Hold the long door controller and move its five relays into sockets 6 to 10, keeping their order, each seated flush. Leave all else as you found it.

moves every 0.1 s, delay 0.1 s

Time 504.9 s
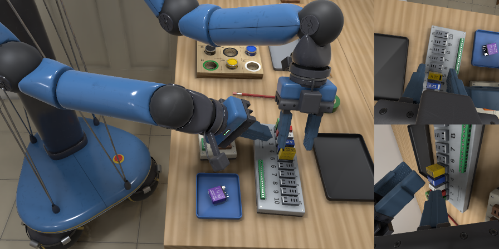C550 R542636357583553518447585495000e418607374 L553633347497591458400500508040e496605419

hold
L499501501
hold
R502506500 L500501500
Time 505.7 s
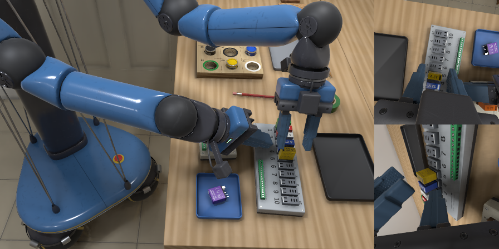C550 R544643357583553518447585495000e420604374 L553634347497591458400500509040e495605419

R499516501 L499507500
R498514501500499500500 L499505501
R496519501 L499503501
R495524501500500502500 L501503500
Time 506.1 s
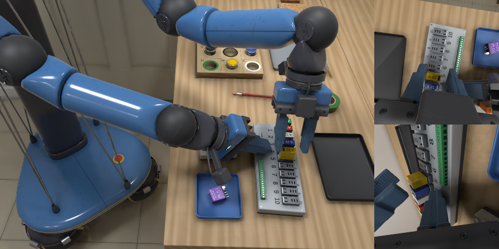C550 R545647357584551518449586494000e422602373 L552636347497591458400501509040e495606420

R494528501 L503504498500499501500
R494530502 L503504498
hold
hold
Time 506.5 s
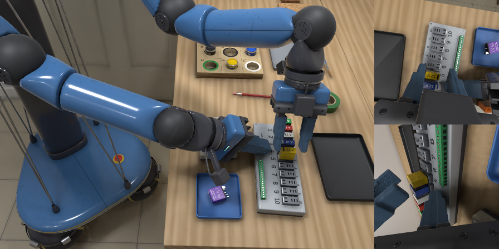C550 R545647357586549517452587493000e422602373 L552636348497590458400500508040e495606420

hold
hold
hold
L505504497
L506505495
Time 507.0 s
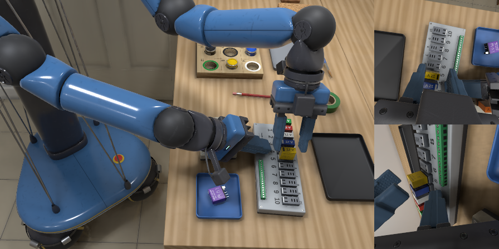C550 R545647357586549517452587493000e422603373 L552636348497590458400500508040e494606420

L506505496
L504504497
hold
hold
L504508497
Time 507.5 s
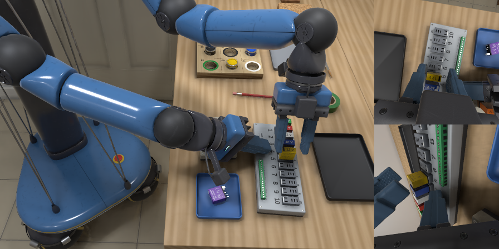C550 R545647357586549517452587493000e422603373 L552637347497590458400500508040e495605419

L504512497
L504517498
L504520498
L503518498
